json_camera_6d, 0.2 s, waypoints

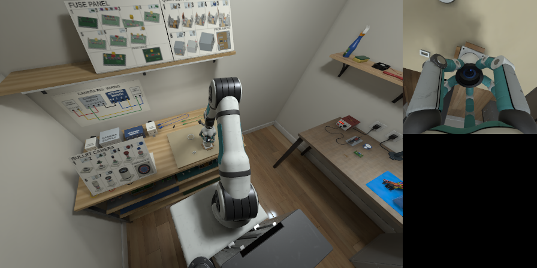R 53 39 1064, -1 63 77, 98 16 -12, 49, tips 0 -33 146, 30 -9 146, 18 26 146, -20 26 146, -32 -10 146. Base. Camera 953, 0 -63 -77
{"arm": {"position": [0.053, 0.039, 1.064], "rotation": [0.196, -0.758, 0.622, 0.981, 0.157, -0.118], "gripper": 0.049, "thumb": [0.000, -0.033, 0.146], "index": [0.030, -0.009, 0.146], "middle": [0.018, 0.026, 0.146], "ring": [-0.020, 0.026, 0.146], "little": [-0.032, -0.010, 0.146]}, "base": [0.000, 0.000, 0.000]}

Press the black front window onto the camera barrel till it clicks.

{"arm": {"position": [0.053, 0.041, 1.065], "rotation": [0.196, -0.756, 0.624, 0.981, 0.156, -0.118], "gripper": 0.034, "thumb": [0.000, -0.016, 0.138], "index": [0.006, -0.002, 0.134], "middle": [0.003, 0.004, 0.133], "ring": [-0.005, 0.006, 0.135], "little": [-0.007, -0.002, 0.134]}, "base": [0.000, 0.000, 0.000]}
